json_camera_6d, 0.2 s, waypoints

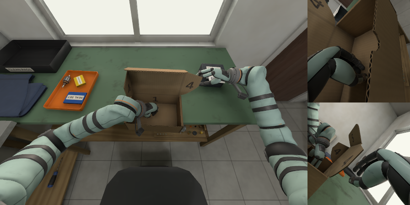R 188 -86 477, -76 29 57, -64 -48 -60, 13, tips 13 27 104, 18 52 105, 3 52 105. L -13 59 536, -3 46 89, -78 54 -31, 9, tips 13 -29 104, 17 -49 105, 4 -52 105. Base. Head 0 45. Camera 1263, 0 -52 -85
{"right": {"position": [0.188, -0.086, 0.477], "rotation": [-0.098, 0.827, -0.554, -0.639, -0.479, -0.602], "gripper": 0.013, "thumb": [0.013, 0.027, 0.104], "index": [0.018, 0.052, 0.105], "middle": [0.003, 0.052, 0.105]}, "left": {"position": [-0.013, 0.059, 0.536], "rotation": [0.619, 0.707, -0.343, -0.785, 0.537, -0.309], "gripper": 0.009, "thumb": [0.013, -0.029, 0.104], "index": [0.017, -0.049, 0.105], "middle": [0.004, -0.052, 0.105]}, "base": [0.000, 0.000, 0.000], "head": [0.000, 0.788]}

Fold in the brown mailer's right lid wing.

{"right": {"position": [0.173, -0.080, 0.473], "rotation": [-0.098, 0.835, -0.541, -0.638, -0.470, -0.610], "gripper": 0.013, "thumb": [0.013, 0.026, 0.104], "index": [0.018, 0.052, 0.105], "middle": [0.003, 0.052, 0.105]}, "left": {"position": [-0.015, 0.063, 0.542], "rotation": [0.617, 0.707, -0.345, -0.786, 0.534, -0.311], "gripper": 0.011, "thumb": [0.013, -0.028, 0.104], "index": [0.018, -0.051, 0.105], "middle": [0.004, -0.052, 0.105]}, "base": [0.000, 0.000, 0.000], "head": [0.001, 0.788]}
